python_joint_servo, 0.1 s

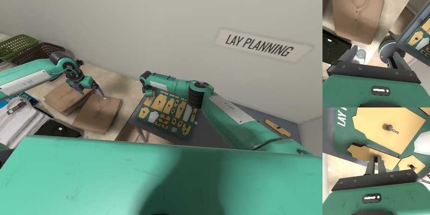R joints 66 -13 -95 40 74 -72 133, 638 137 39, 0 -1 -100, -97 -23 0, 10. L joints 69 77 -77 113 -97 85 -144, 486 439 249, 0 0 -100, 0 -100 0, 110. Torso joints 820. Base. Camera 124 9 746, 51 3 -86, 7 -100 0
right.servo_j([1.145, -0.220, -1.663, 0.690, 1.289, -1.260, 2.317])
right.gripper.move(0.010)
left.servo_j([1.198, 1.350, -1.339, 1.981, -1.700, 1.480, -2.513])
left.gripper.move(0.110)
torso.move(0.820)
base.move(0.000, 0.000, 0.000)

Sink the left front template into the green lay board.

right.servo_j([1.146, -0.212, -1.663, 0.704, 1.288, -1.262, 2.322])
right.gripper.move(0.000)
